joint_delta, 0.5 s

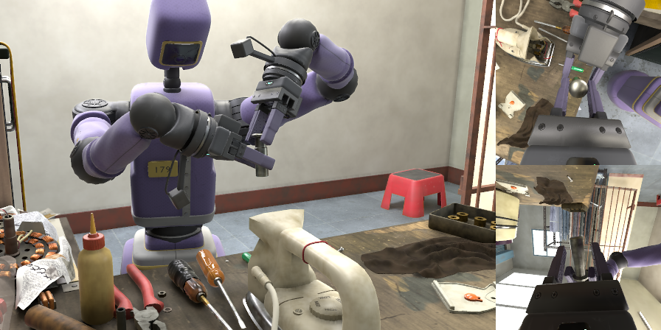R joints 96 -1 -36 54 -83 84 118, 484 116 157, -14 89 -43, -95 -24 -18, 40. L joints -36 132 82 90 -63 74 -21, 477 119 195, 38 -42 -83, -88 -44 -17, 27. Torso joints 84. Camera 1248 -45 339, -96 18 -23, 18 98 1

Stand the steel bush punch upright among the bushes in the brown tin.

R513529513499518530497500 L521437476533482503529473
